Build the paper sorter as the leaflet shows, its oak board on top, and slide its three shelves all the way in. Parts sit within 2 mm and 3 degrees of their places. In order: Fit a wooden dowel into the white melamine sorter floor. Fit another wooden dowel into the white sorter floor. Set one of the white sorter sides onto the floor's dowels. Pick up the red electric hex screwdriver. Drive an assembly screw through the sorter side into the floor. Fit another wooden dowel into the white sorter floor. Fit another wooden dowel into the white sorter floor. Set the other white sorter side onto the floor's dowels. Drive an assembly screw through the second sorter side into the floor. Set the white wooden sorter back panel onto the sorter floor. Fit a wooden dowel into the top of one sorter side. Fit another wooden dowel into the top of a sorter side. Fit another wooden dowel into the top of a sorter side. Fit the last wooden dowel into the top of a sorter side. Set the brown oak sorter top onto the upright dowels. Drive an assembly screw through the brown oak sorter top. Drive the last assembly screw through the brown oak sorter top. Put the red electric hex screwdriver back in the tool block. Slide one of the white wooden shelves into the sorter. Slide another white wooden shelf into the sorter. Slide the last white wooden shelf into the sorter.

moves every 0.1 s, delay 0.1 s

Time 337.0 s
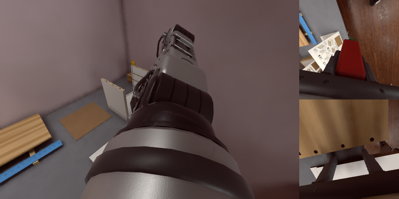C538 R490646352501600500575500434060e524528356 L416532227484599495532500405042e427491159 E420539

R480500477
R479500477
R479500476
R480500476
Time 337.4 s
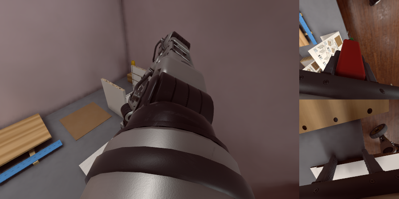C538 R481646342500600500575500434060e522533357 L416532227484599495532500405042e427491159 E420539

R480500476
R480500477
R480500477
R480500477
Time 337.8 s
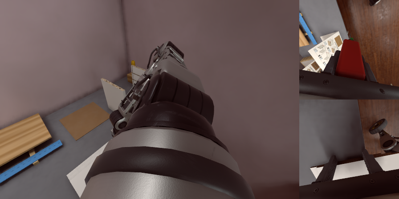C538 R472646333500600500575500434060e518540357 L416532227484599495532500405042e427491159 E420539

R480500476
R481500476
R481500477
R480500477e482517496
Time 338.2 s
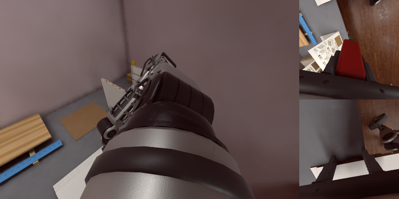C538 R464646323500600500575500434060e513549356 L416532227484599495532500405042e427491159 E420539

R480500477
R480500477
R481500477
R482500479
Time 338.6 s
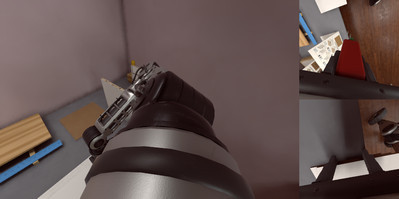C538 R455646313500600500575500434060e505556354 L416532227484599495532500405042e427491159 E420539

R487500484
R491500490
hold
hold
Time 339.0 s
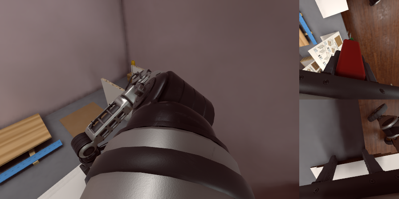C538 R450646307500600500575500434060e499562351 L416532227484599495532500405042e427491159 E420539

R500500499
hold
R500499499500501501540
R500495500499501501540
R501489501500500500533
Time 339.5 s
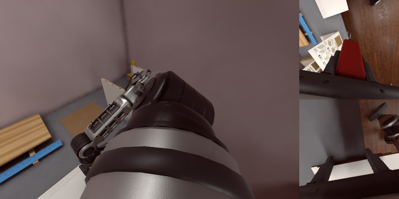C538 R450646307500600500575500434090e499562351 L416532227484599495532500405042e427491159 E420539

R501480504501498500500
R500474507501497500500
R494473516503493500500
R486476528505489501500
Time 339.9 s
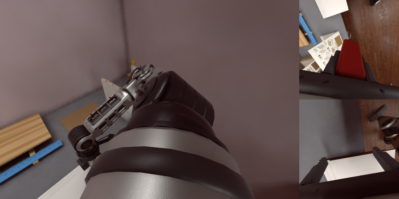C538 R450637309499600501577501436108e501558353 L416532227484599495532500405042e427491159 E420539

R477480541506485501500
R471485551507483500500
R468489556508481500500
R468493558508481500500
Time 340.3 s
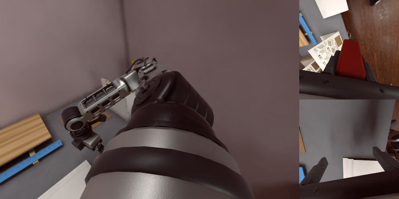C538 R439629328497599510590507456108e501552355 L416532227484599495532500405042e427491159 E420539

R468496558509481500500
R467499558509481499500
R466501557509481499500
R467503557509482498500
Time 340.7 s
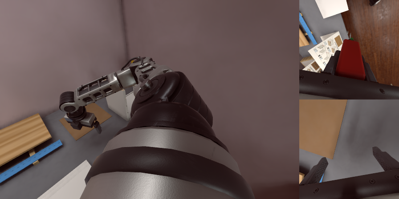C538 R426627353495598521598509484108e497551355 L416532227484599495532500405042e427491159 E420539

R468507557510482498500e473507491
R468511556510482498500e469508488
R472516549509483497500e468510485
R477519539508486497500
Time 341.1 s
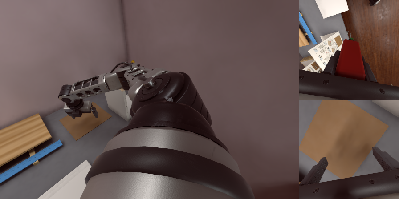C538 R413631378492595531599505511108e486554351 L416532227484599495532500405042e427491159 E420539

R485518525506490498500
R493514512504493499500
R498509503
R500504500502499500500
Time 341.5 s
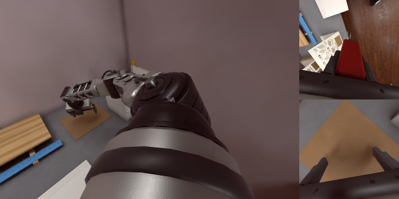C538 R407637387490593536597501525108e476559345 L416532227484599495533500405042e427491159 E420539

hold
hold
R499504500
R499508500
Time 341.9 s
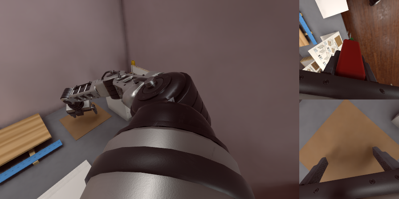C538 R407638387490592538597500525108e476559344 L416532227484599495532500405042e427491159 E420539

R499512500
R499515500
R498516500
R499515499
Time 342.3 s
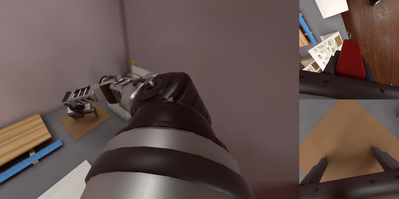C538 R407644387490592538597500525108e473562342 L416532227484599495532500405042e427491159 E420539

R501510498
R503510496
R509510492
R516510486
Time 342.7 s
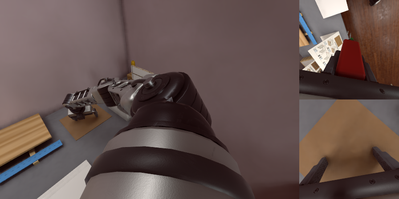C538 R407645387490591539597500525108e471563340 L416532227484599495532501405042e427491159 E420539

R524510481
R528510477498500500500
R531510475
R531510475
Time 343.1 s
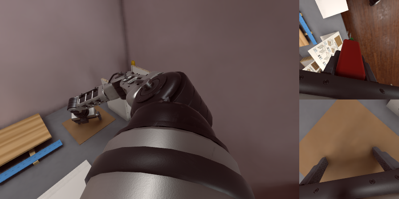C538 R415645380489591539597500526108e482561347 L416532227484599495533501405042e427491159 E420539

R532510475
R532510475
R532510474
R532510474
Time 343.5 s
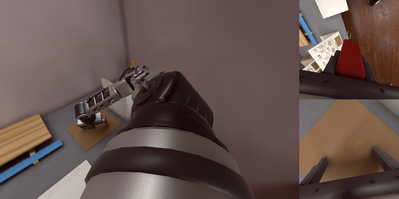C538 R427645370489591540597500526108e493558352 L416532227484599495533500405042e427491159 E420539

R532510475
R532511475
R532511474
R533511474
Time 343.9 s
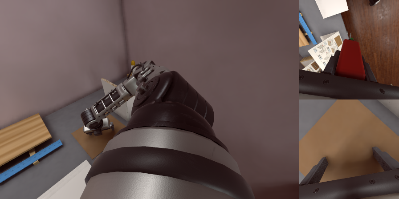C538 R438645360489591540597500526108e501555354 L416532227484599495532501405042e427491159 E420539

R533511474
R533511474
R533511473
R533511474
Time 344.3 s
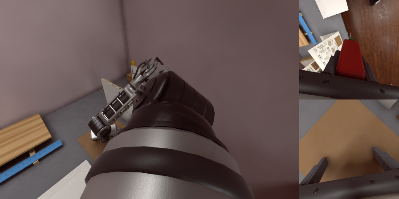C538 R450645351489591540597500526107e507552356 L416532227484599495532501405042e427491159 E420539

R533511474
R533511474
R531511476
R527511479
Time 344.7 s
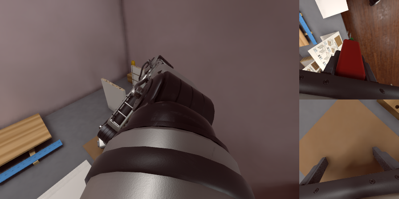C538 R461645341489591540597500526107e511551356 L416532227484599495532501405042e427491159 E420539

R521511484
R515511489
R510511493
hold
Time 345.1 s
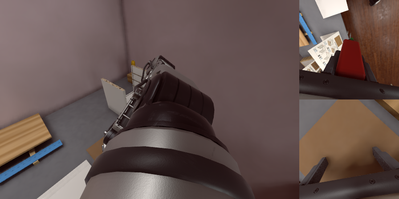C538 R466645336489591540597500526107e512551356 L416532227484599495532501405042e427491159 E420539

R507511496
hold
R507511496497500500500
R509511495
R510511494497499499500
R511511494
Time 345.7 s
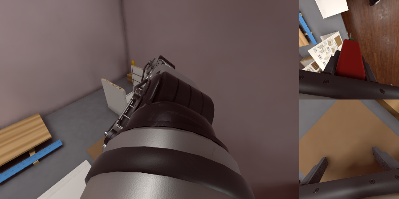C538 R467645336489591540596500527107e512551356 L416532227484599495532501405042e427491159 E420539

R511511495497499499500
hold
R508511497
hold
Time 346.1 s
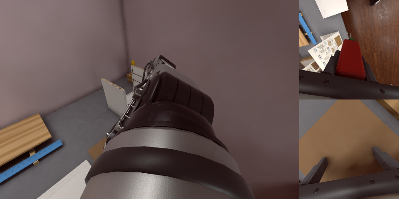C538 R468645335488591540596500528107e513551356 L416532227484599495532501405042e427491159 E420539

hold
R507506497 L499499500501497501500
R506500498 L497499497503494501500
R502489500499500501500 L494500490505488502500
R497478501501500501500 L490501483508482502500
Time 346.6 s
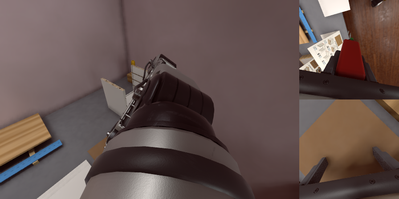C538 R469644334489592538596500528108e513550355 L415532226483599497538504408042e427491157 E420539

R495478501502500501500 L487501477511477503500
R497486501 L485502474512474502500
R499493501 L485502474513473502500
L485502475513474501500e514511466
